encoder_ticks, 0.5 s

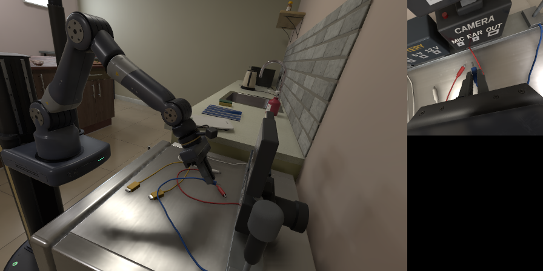R joints 0 41 73 2 30 -3, 703 1 1043, 58 1 -81, 2 -100 0, 12. Torso joints 541. Base. Camera 795 -465 1386, -25 88 -40, 93 33 15
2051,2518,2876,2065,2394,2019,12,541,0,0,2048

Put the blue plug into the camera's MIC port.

2027,2598,2760,2051,2431,2042,0,541,0,0,2048
